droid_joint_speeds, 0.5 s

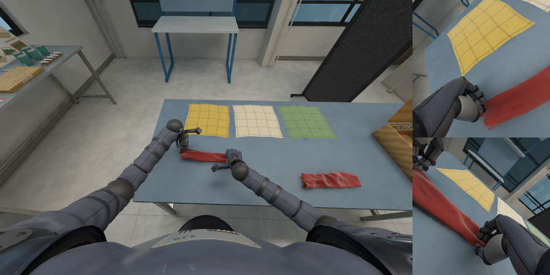R joints 9 29 -50 104 -15 -61 63, 468 -123 15, 17 0 -99, 99 -1 17, 13, tips 16 35 122, 21 62 124, 4 64 124, -12 62 122, -27 64 110. L joints 28 13 -35 81 19 -84 31, 528 119 39, -38 0 -93, -93 2 38, 0, tips 15 -43 122, 21 -57 125, 4 -56 125, -12 -52 122, -28 -54 109. Torso joints 834. Base. Head 0 54. Camera 123 0 715, 58 0 -81, 0 -100 0

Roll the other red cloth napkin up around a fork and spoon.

[0.01, -0.01, 0.01, -0.02, -0.02, 0.00, 0.01, 0.92, 0.000, 0.005, 0.000, 0.000, -0.005, 0.000, 0.000, -0.005, -0.001, 0.000, -0.004, 0.000, 0.000, -0.007, 0.000, 0.00, 0.00, 0.00, 0.00, 0.00, 0.00, 0.00, 1.00, 0.000, 0.000, 0.000, 0.000, 0.000, 0.000, 0.000, 0.000, 0.000, 0.000, 0.000, 0.000, 0.000, 0.000, 0.000, 0.001, 0.000, 0.000, 0.000, 0.00, 0.00]
